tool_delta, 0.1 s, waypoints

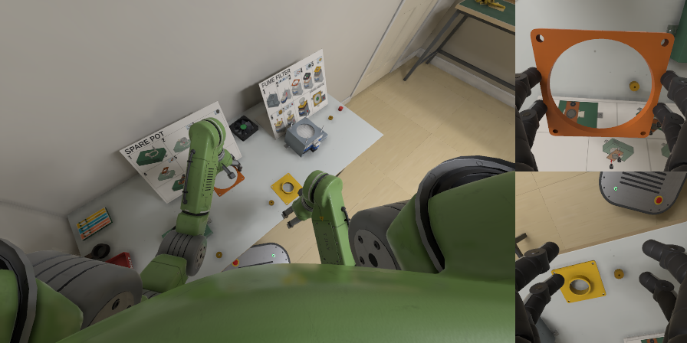R 155 678 168, 0 100 1, -91 0 -41, 79, tips 18 -48 147, 18 47 146, -18 48 147, -18 -48 147. L -131 661 316, 0 100 0, -77 0 -63, 113, tips 18 64 148, 18 -65 147, -18 -65 147, -18 64 147. Base. Camera 857, 0 89 45, 100 0 0

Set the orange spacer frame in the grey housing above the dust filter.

R500501500500500500501t500500500i500500500m500500500r500500500 L500501500500500501485t500462501i500558496m500558496r500441495 B515473500
